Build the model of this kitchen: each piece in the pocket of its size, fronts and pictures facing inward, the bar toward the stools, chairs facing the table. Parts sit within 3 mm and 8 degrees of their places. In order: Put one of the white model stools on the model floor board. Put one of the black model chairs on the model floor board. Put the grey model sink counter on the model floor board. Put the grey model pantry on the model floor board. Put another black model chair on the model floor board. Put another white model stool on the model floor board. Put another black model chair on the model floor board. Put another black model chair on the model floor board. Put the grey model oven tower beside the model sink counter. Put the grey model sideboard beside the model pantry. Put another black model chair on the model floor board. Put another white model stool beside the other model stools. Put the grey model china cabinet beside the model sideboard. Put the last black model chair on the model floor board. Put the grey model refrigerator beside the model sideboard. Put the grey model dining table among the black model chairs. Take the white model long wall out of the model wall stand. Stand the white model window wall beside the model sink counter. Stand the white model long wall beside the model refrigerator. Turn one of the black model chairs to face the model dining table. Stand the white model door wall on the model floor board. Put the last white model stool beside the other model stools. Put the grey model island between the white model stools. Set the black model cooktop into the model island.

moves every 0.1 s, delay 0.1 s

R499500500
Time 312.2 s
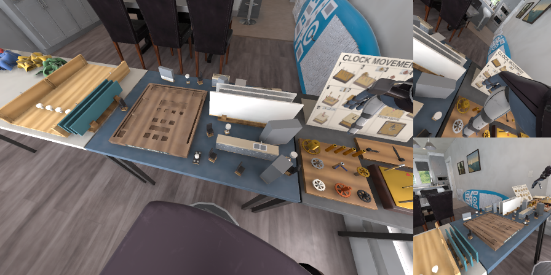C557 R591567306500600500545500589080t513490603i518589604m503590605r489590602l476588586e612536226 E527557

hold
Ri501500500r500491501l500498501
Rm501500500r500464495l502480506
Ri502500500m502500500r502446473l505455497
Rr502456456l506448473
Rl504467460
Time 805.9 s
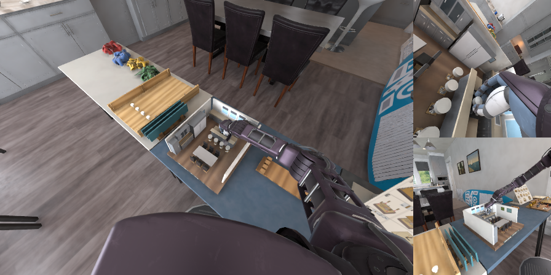C558 R524659355513598516444494583013t512525605i520550606m505550605r492534556l482533550e573595281 E510558

Rt502521492i498490496m499492496r500500497
Rt503521492i498489496m499491496l501500498
Ri498488496r500500498l501501498
Rt503519493m500491496r500500498
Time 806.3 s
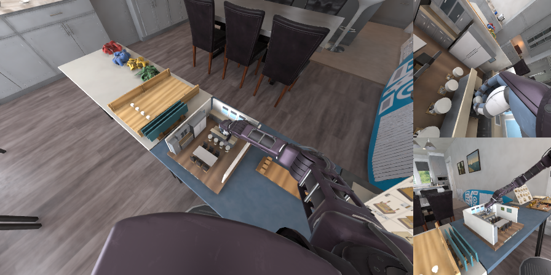C558 R524659355513598516444494583010t512528604i520550606m505550605r492534552l483533547e573595281 E510558

Rr500500498l500500498
hold
Rr500500498l500500498
R499497499
R499494500
R499495501497500502500t502518493r500501498l500501499
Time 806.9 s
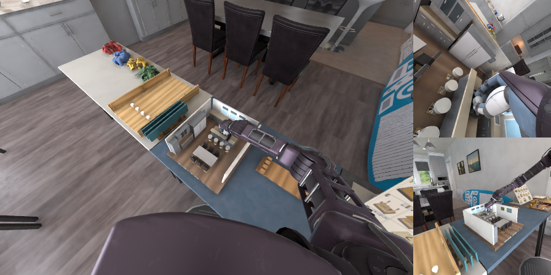C558 R524658355513598516444494583010t512528604i521550606m505550605r492534549l482534544e573595281 E510558

R500498502493501505500
R501499503489502508500
R502499503486502510500
R502498504488501510500
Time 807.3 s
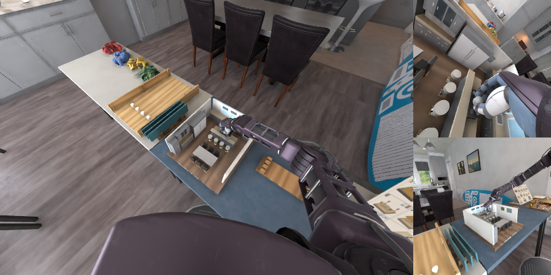C558 R525657356504600504446499584010t512527604i521550606m505550605r492535548l482535543e573592283 E510558

R501498503491501507500t503519493r499501499l500501499
R499499501495501504500
hold
R499499499
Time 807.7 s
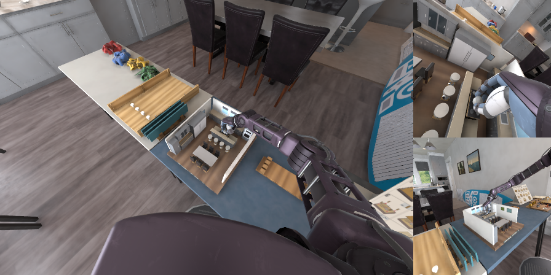C558 R525657357495600492447504584010t512527604i521550606m505550605r491536547l482536543e571590286 E510558

hold
R499499499501500499500
R499500497505500498500
R499500495509500497500
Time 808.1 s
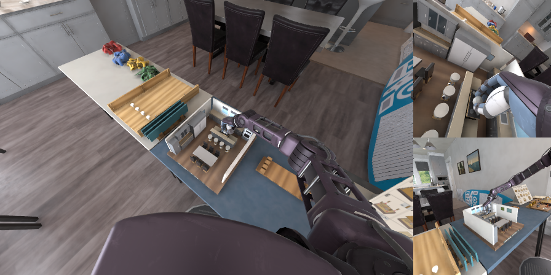C558 R525657357496600494447503584010t512527604i521550606m505550605r491536547l482536543e571590286 E510558

R499500495507500498500
R499500498
R498501500
R498502501
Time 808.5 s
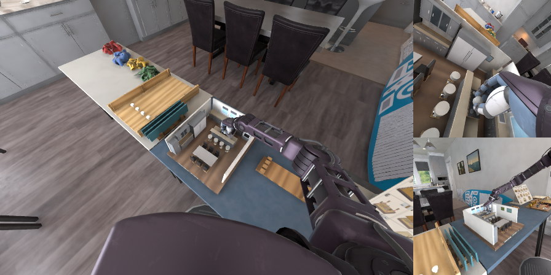C558 R525657356498600502447498585010t512527604i521550606m505550605r491536547l482536543e574591284 E510558

R499503500
R499503500
R499503499e499498502
R499503499
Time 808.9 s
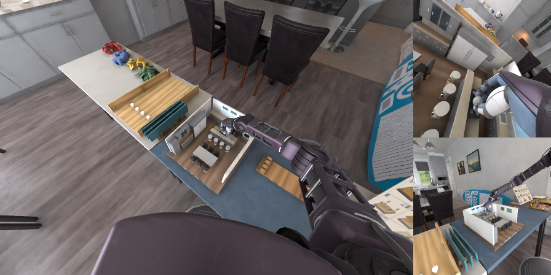C558 R525658356498600501447498585010t512527604i521550606m505549605r491536547l482536543e573592284 E510558

hold
hold
hold
R499500500t502510497i498494498m500496498
Rt499500500i500499500m500499500
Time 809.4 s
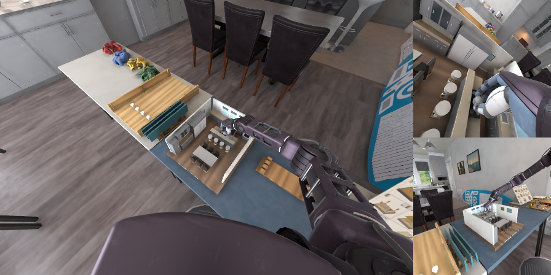C558 R525659356498600501447498585010t512527604i521550606m505549605r491536547l482536543e573591284 E510558

Rt500498500i500502500m500502500
R499500499t500496500i500504500m500504500
Rt501492500i501511499m500510500r500500501l500499501
Rt501492500i499510499m500509500r501497503l501498503
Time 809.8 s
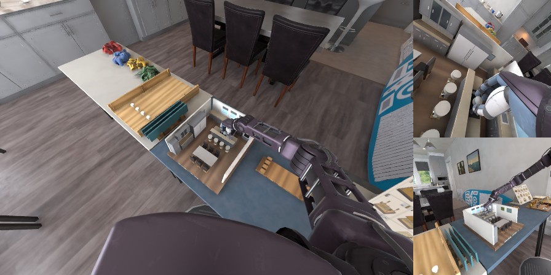C558 R525659356498600501447498585015t512524605i521552606m505551605r491536547l482536543e572591284 E510558

Rt501496500i499506499m500506500r500498505l501498505
Ri499501500r500499503l500499503
Rt500501500r500500502
Rr500500502l500500501
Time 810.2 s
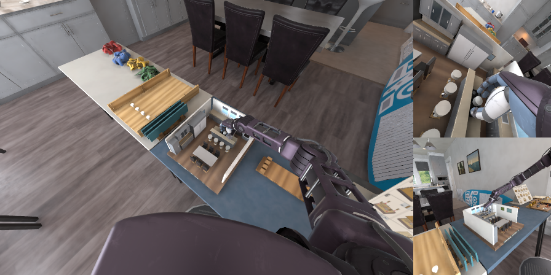C558 R525660356498600501447498585029t513518605i520560605m505560605r491534551l482533547e572591284 E510558

R499498500t500495500i500505500m500506500
R499493499t500483500i500517500m500518500r500500502l500500501
R499485499t500472499i500525500m500529500r500500502l500500501
R499473499l500500501
R499463499t500486498r500500502l500500501
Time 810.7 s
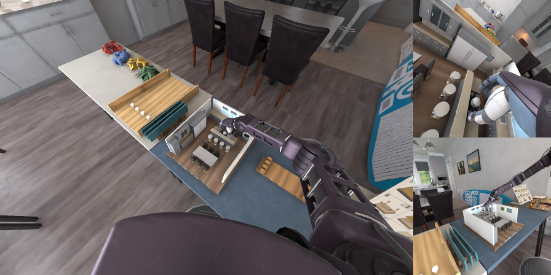C558 R525657356498600501447498585060t513504605i520576606m505577606r492533554l482533548e574590284 E510558

R499451499i500505499l500500501
R498443497
R497441489l501499501e519473501
R495446479e521475497
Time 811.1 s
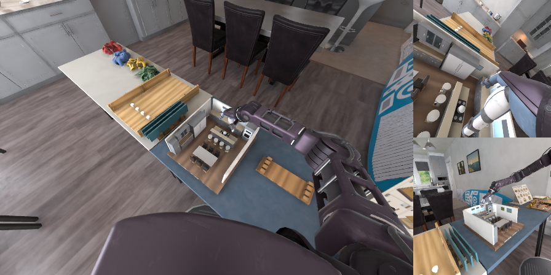C558 R525637356498600502447497585080t513490603i520587605m505590605r492533556l481533549e581582285 E510558

R493458465e521483491
R491471455e520491487
R491483458
R493493467
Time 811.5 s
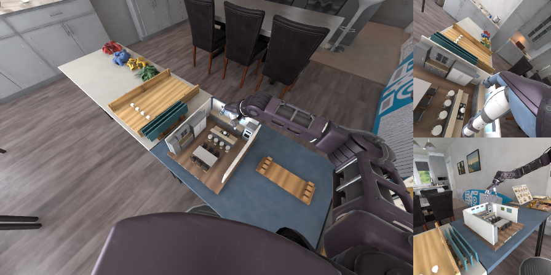C558 R523619343498600502447497585080t513490603i520587605m505590605r492533556l482533550e590575281 E510558

R495499482
hold
R499500499
hold
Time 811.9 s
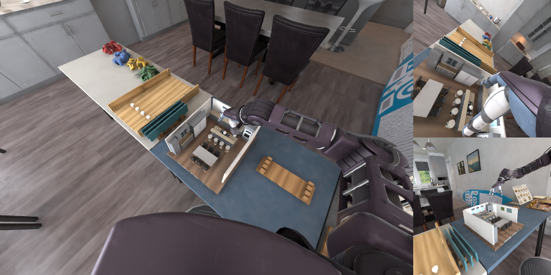C558 R521617334498600502447498585080t513490603i520587605m505590605r492533556l482532550e592575279 E510558

hold
hold
hold
hold
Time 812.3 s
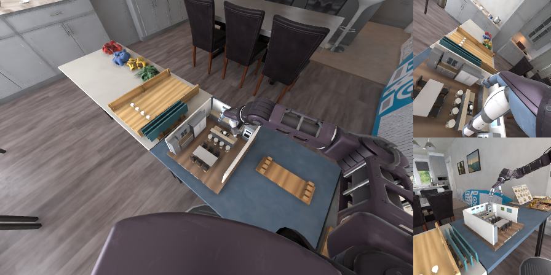C558 R521617334498600501447498585080t513490603i520587605m505590605r492533556l482532550e592575279 E510558

hold
hold
hold
hold
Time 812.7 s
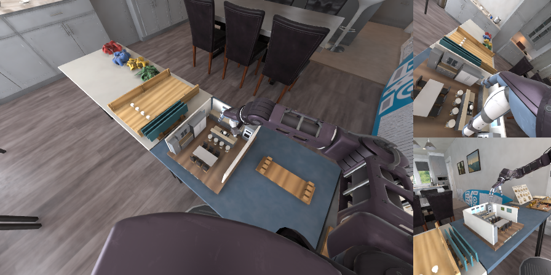C558 R521617334498600501447498585080t513490603i520587605m505590605r492533556l482532550e592575279 E510558

done
